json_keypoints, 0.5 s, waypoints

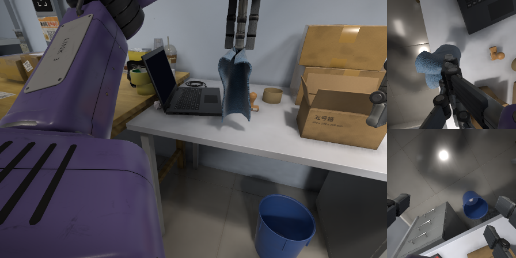R 554 102 216, 0 0 -100, 0 100 0, 128. L 581 521 275, 8 9 -99, 65 75 12, 0. Camera 243 82 325, 37 79 -50, 91 -42 0
{"right": {"points": [554.0, 101.7, 336.0, 554.2, 27.9, 215.9, 554.2, 175.8, 216.1]}, "left": {"points": [572.0, 510.1, 394.2, 587.5, 528.3, 276.2, 574.6, 513.3, 273.9]}}

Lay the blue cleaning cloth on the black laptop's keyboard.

{"right": {"points": [553.9, 102.2, 336.3, 554.1, 28.3, 216.2, 554.1, 176.2, 216.3]}, "left": {"points": [485.1, 640.4, 405.2, 498.3, 663.5, 287.8, 488.3, 646.4, 285.0]}}
